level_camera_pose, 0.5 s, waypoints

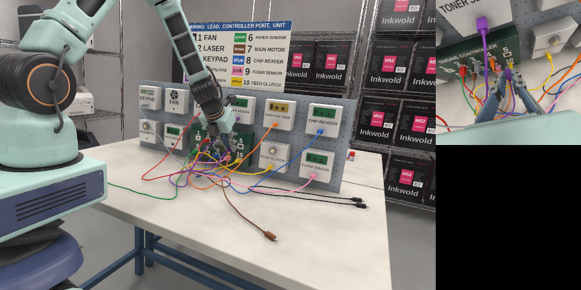R 60 243 965, 34 71 61, 87 1 -49, 15. Base. Camera 369, 2 24 97, 100 -7 0
R515561491534571561587501451015 B500500500

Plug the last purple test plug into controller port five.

R516560493535570563587501451000
